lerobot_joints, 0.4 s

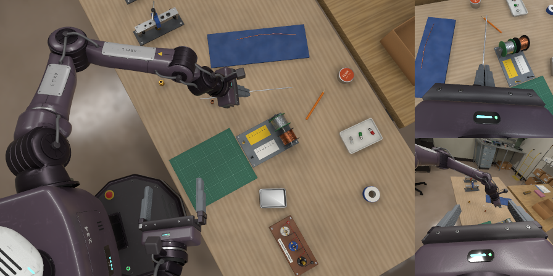R joints 61 29 -29 144 -77 -12 -87, 324 74 1312, 27 88 -39, 94 -14 32, 110. L joints 33 65 -43 101 -42 -26 -94, 600 313 997, 65 -13 -75, -19 -98 0, 1. Torso joints 833. Base. Camera 382 40 2075, 5 15 -99, 96 -29 1
{"right_j1.pos": 60.6, "right_j2.pos": 28.8, "right_j3.pos": -29.4, "right_j4.pos": 144.3, "right_j5.pos": -77.3, "right_j6.pos": -12.2, "right_j7.pos": -87.4, "right_grip.pos": 100, "left_j1.pos": 33.0, "left_j2.pos": 64.8, "left_j3.pos": -42.6, "left_j4.pos": 100.6, "left_j5.pos": -41.5, "left_j6.pos": -25.8, "left_j7.pos": -94.4, "left_grip.pos": 1, "t1.pos": 832.9, "forward.pos": 0.0, "left.pos": 0.0, "turn_left.pos": 0.0}

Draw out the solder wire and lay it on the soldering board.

{"right_j1.pos": 60.7, "right_j2.pos": 28.8, "right_j3.pos": -29.2, "right_j4.pos": 144.7, "right_j5.pos": -77.4, "right_j6.pos": -12.1, "right_j7.pos": -86.9, "right_grip.pos": 100, "left_j1.pos": 33.0, "left_j2.pos": 65.0, "left_j3.pos": -42.5, "left_j4.pos": 101.1, "left_j5.pos": -41.8, "left_j6.pos": -26.1, "left_j7.pos": -93.9, "left_grip.pos": 0, "t1.pos": 832.9, "forward.pos": 60.1, "left.pos": 98.5, "turn_left.pos": 0.0}
